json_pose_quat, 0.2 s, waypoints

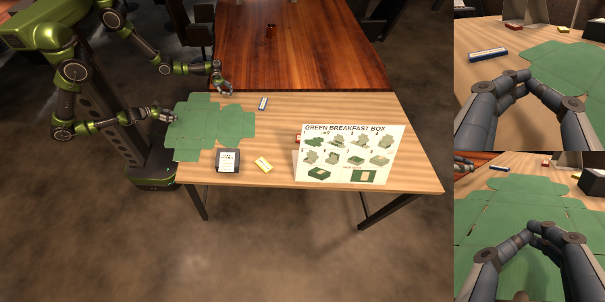R 377 -105 865, 95 -1 -32, 5 -98 17, 0, tips 0 -3 145, 12 5 146, -12 5 146. L 690 117 856, 68 -70 -22, -73 -68 -7, 0, tips 0 3 144, 12 -6 146, -12 -6 146. Base. Camera 833 -989 1817, -11 56 -82, 99 8 -7
{"right": {"position": [0.377, -0.105, 0.865], "rotation": [0.055, 0.808, 0.070, 0.582], "gripper": 0.000, "thumb": [0.000, -0.003, 0.145], "index": [0.012, 0.005, 0.146], "middle": [-0.012, 0.005, 0.146]}, "left": {"position": [0.690, 0.117, 0.856], "rotation": [0.222, 0.709, -0.332, 0.581], "gripper": 0.000, "thumb": [0.000, 0.003, 0.144], "index": [0.012, -0.006, 0.146], "middle": [-0.012, -0.006, 0.146]}, "base": [0.000, 0.000, 0.000]}

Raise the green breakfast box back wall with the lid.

{"right": {"position": [0.376, -0.104, 0.865], "thumb": [0.000, -0.001, 0.143], "index": [0.012, 0.003, 0.145], "middle": [-0.012, 0.004, 0.146]}, "left": {"position": [0.689, 0.116, 0.856], "rotation": [0.221, 0.708, -0.332, 0.582], "thumb": [0.000, 0.002, 0.143]}, "base": [0.013, 0.004, -0.014]}
